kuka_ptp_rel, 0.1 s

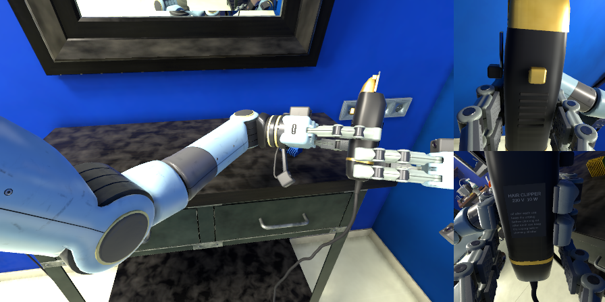R joints 44 -9 39 74 -98 -63, 525 71 137, -27 95 -14, 81 15 -57, 60. L joints 26 5 65 104 -82 -56, 553 63 178, 17 -97 17, -82 -4 57, 43. Torso joints 523. Camera 144 54 362, 67 51 -54, 60 -80 0

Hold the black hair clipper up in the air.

R: PTP_REL {A1 -0.09, A2 0.12, A3 0.01, A4 0.29, A5 0.27, A6 -0.15}
L: PTP_REL {A1 -0.05, A2 -0.15, A3 -0.29, A4 0.56, A5 -0.03, A6 -0.29}
L: GRIP(33.3)
